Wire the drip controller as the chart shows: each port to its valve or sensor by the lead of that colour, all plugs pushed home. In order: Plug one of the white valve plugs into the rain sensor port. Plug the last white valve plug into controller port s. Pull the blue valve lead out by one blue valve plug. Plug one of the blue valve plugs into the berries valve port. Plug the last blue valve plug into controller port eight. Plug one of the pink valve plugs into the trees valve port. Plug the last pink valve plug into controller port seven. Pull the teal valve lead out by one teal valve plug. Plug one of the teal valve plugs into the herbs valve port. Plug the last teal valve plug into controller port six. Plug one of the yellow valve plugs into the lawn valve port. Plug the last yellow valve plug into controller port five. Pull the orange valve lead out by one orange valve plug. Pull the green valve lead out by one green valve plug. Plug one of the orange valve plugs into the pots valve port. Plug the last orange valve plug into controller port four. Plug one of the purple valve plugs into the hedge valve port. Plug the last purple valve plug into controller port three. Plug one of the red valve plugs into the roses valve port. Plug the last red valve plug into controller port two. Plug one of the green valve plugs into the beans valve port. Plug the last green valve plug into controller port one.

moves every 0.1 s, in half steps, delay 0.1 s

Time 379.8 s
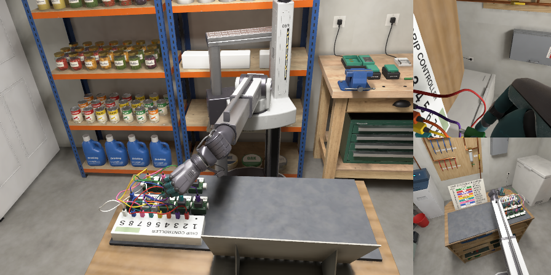C533 R456691463421557522473500404000t517539622i516560622m507532570r492529564l483531556e508663504

R592550484
R569564492
R542570498
R518556502
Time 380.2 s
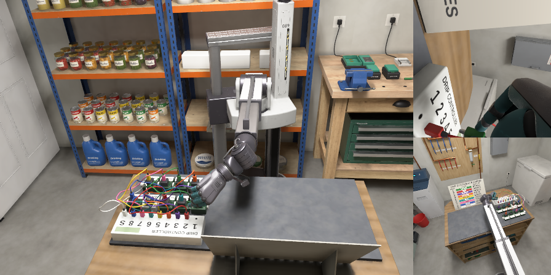C533 R475701461421557522473500404000t517539622i516560622m507532570r492529564l483531556e524672502

R505536502t503530483i507467484
R501516502t503527486i506470487
Rt501519491i504478492m500500499r500500498l501500500
Rt500513495i503484495
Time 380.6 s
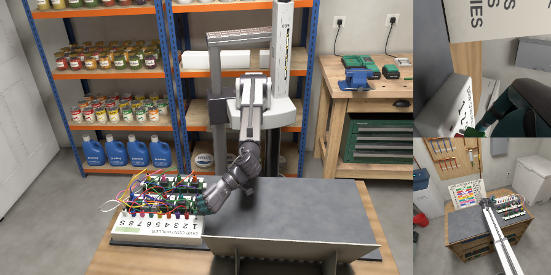C533 R478710461421557522473500404000t517539622i516560622m507532570r492529564l483531556e526679502

hold
Rt500514494r500500499
hold
hold
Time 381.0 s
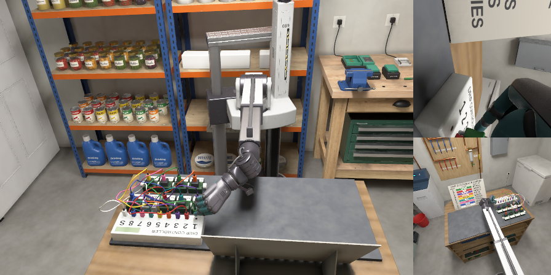C533 R478710461421557522473500404000t516537622i517560622m507532569r492529563l483531556e526679502

Rt502515494i501485495m500500501
hold
R500502500494500500500
R501506502488500502500
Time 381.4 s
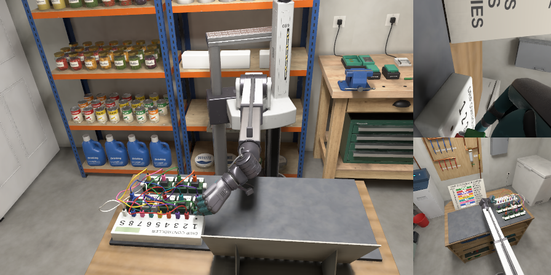C533 R478710461421557522473500404000t515537622i516560622m507532570r492529563l483531556e526679502

R501508502486500503500t503516494l501500501
R500506500490500502500
R500506500
R499506498498500501500
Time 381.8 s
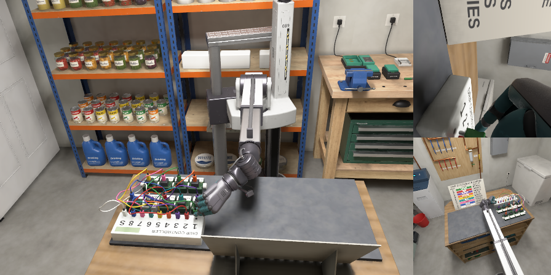C533 R478711461420558517473492404000t515537622i516560622m507532570r492529563l483531556e527682505

R499508498
R500508500
R499508503
R499508503
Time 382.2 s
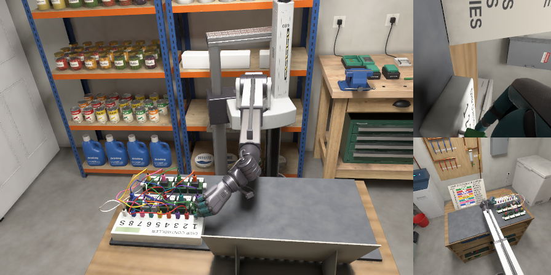C533 R478712461420558517473491404000t515537622i516560622m507532570r492529563l483531556e527683505

R498508501t504516494
R498508501t505519492i503481494
R498508501t505522490i504477492
Rt506525488i505474490
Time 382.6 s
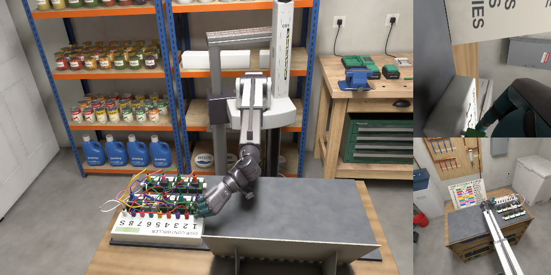C533 R478713462420558517473490404000t515538622i516560622m507532570r492529563l483531556e527684505

Rt506528485i506470487
Rt507531483i507467485
Rt507533482i507466484
R497508499
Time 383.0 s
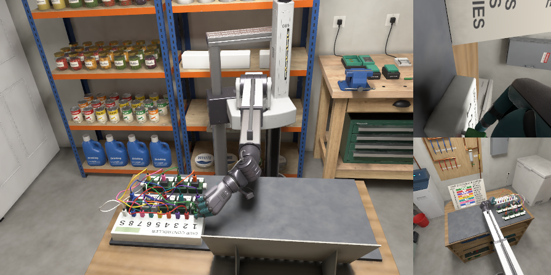C533 R478713462420558517473490404000t515538622i516560622m507532570r492529563l483531556e527684506

R497510499t507533481
R497512499
R497512499
hold
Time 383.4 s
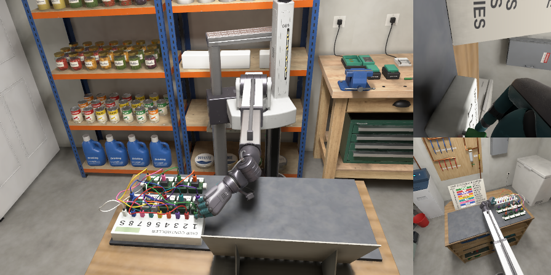C533 R478714462420557517473490404000t515539622i516560622m507532570r492529563l483531556e527685505

R496510499
hold
hold
R496510499
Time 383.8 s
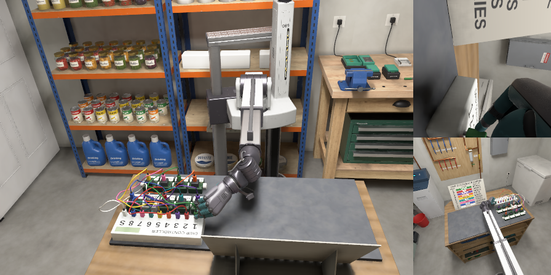C533 R478714462420557517473490404000t515539622i516560622m507532570r492529563l483531556e527685505

R496512499
R496514499
R496516499t509532482
R494516502
R494518502
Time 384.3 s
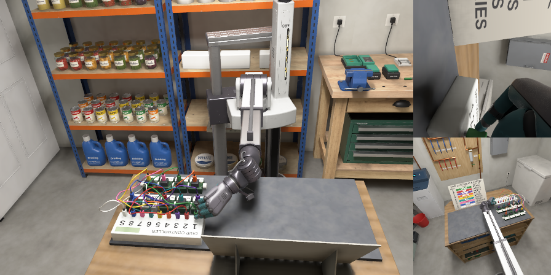C533 R478714462420557516473490404000t514539622i516560622m507532570r492529563l483531556e527686505

R494518500
R496516501
hold
Rt506533480i507466484
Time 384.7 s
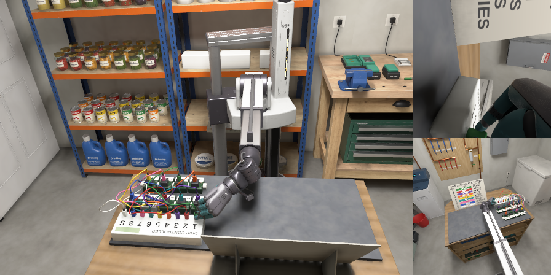C533 R478715462420557516473490404000t515539622i516560622m507532570r492529563l483531556e527686506

R494512500
R496508499
R496504499
hold
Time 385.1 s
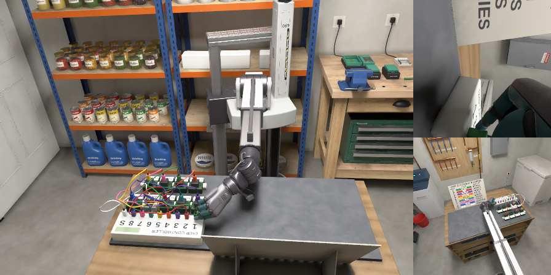C533 R478716462420557516473490404000t513540621i516562622m507532570r492529563l483531556e527686506

hold
R496504501t505525487i505473490
R498502501t502509497i502490498r500500499
Rt500499500i500501500r500500501l500500501
R498502501r499500500l499500500
Rt500500499r500500499l500500499
R497500499t500499500i499500500r500500499l501500500
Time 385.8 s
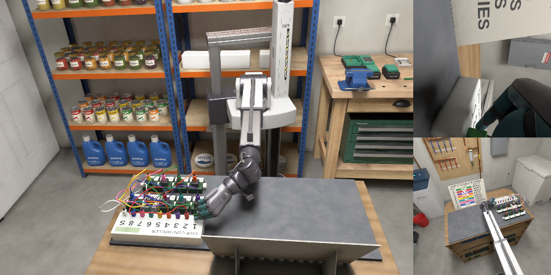C533 R478715462420558517473490404000t513538621i516563622m507532570r492529564l483531556e527686506

R497500497t500497500i499502500l501500500
Rt501491500i499506500m500500504r500500503l501499504
R499500498t502489500m500501507r499501507l500499507
Rt502493500i500503500m500500509r499500505l500500507
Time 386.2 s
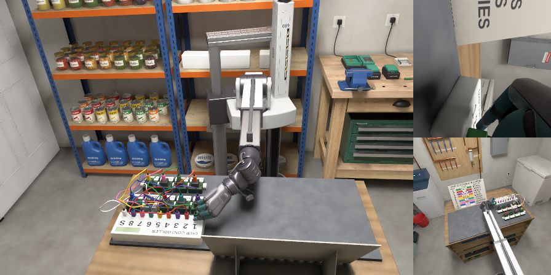C533 R478716461420558517473491404000t513535621i515565623m507532571r492529564l483531556e527686505

Ri500499500m499503510r499502509l499501509
Rm499502506
Rm500503506r500502506l500501504
Rt500501501i500499500m500501503r500501503l500501502
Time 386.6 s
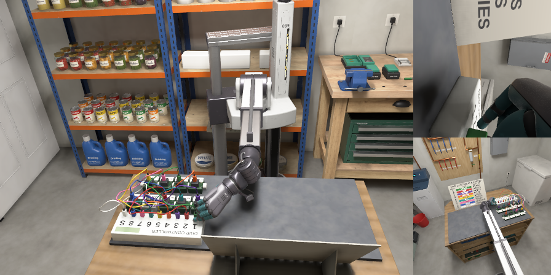C533 R478715461420558517473491404008t515528621i515568623m506534582r491530574l482531566e527686505

R504490499m500501503l500501504
R509474497m500501502
R518448496m500501502
R525422493
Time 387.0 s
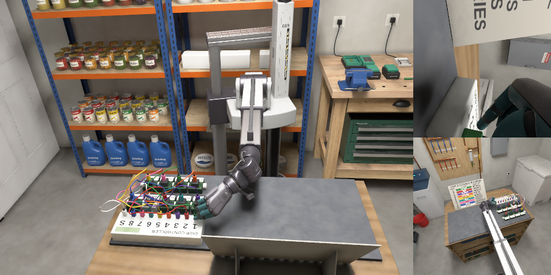C533 R479713461420558517473491404008t515529622i515567623m506536586r491531578l482532570e528684505

R533402492
R535396492
R535396492
R535398492
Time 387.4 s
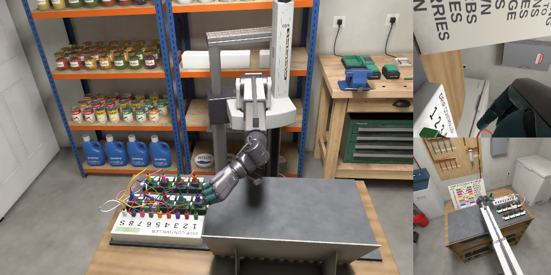C533 R485694460420558517473491404008t515529622i515567623m506536587r491531578l482532570e533667504

R533402492
R531408493
R525424493
R515446495
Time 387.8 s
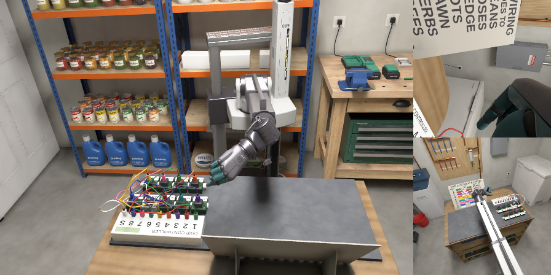C533 R492675458420558517473491404008t515529622i515567623m506536587r491531578l482532570e539649502

R509470497
R504488499
hold
hold
